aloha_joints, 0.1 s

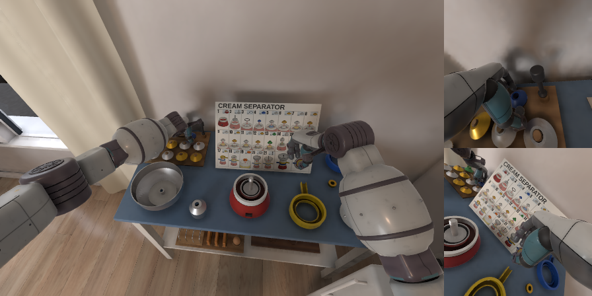R joints 12 48 11 111 52 -73 0, 586 -497 187, 0 0 -100, 99 16 0, 26, tips 21 35 153, 34 82 154, 9 81 154. L joints 75 1 -83 37 32 -46 75, 928 -77 10, 6 -16 -99, -97 -25 -2, 30, tips 24 -23 135, 24 -93 137, 9 -55 93. Torso joints 541. Base. Camera 147 -222 810, 65 -1 -76, -8 -99 -6
[1.309, 0.014, -1.442, 0.654, 0.564, -0.802, 1.307, 0.26, 0.024, -0.023, 0.135, 0.024, -0.093, 0.137, 0.009, -0.055, 0.093, 0.202, 0.838, 0.192, 1.929, 0.902, -1.281, -0.008, 0.22, 0.021, 0.035, 0.153, 0.034, 0.082, 0.154, 0.009, 0.081, 0.154, 0.541, 0.000, 0.000, 0.000]

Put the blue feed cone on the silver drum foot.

[1.306, 0.009, -1.441, 0.644, 0.563, -0.796, 1.305, 0.26, 0.024, -0.023, 0.135, 0.025, -0.093, 0.137, 0.009, -0.055, 0.093, 0.203, 0.838, 0.191, 1.929, 0.902, -1.281, -0.008, 0.22, 0.021, 0.034, 0.153, 0.033, 0.082, 0.154, 0.009, 0.082, 0.155, 0.541, 0.000, 0.000, 0.000]
